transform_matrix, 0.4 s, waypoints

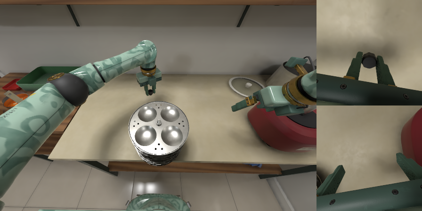R 431 -325 181, 38 0 -93, 1 -100 0, 110. L 622 49 76, 1 -1 -100, 47 -88 1, 29. Base. Camera 197 1 468, 64 1 -77, 1 -100 0
right matrix: 0.926 0.008 0.379 0.431 0.009 -1.000 -0.001 -0.325 0.379 0.004 -0.926 0.181; gripper: 0.110
left matrix: 0.881 0.473 0.005 0.622 0.473 -0.881 -0.007 0.049 0.002 0.008 -1.000 0.076; gripper: 0.029
base: 0.000 0.000 0.000

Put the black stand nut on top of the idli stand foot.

right matrix: 0.925 0.008 0.379 0.431 0.009 -1.000 -0.001 -0.324 0.379 0.004 -0.926 0.181
left matrix: 0.562 0.827 0.000 0.549 0.827 -0.562 -0.008 0.035 -0.007 0.005 -1.000 0.161; gripper: 0.000
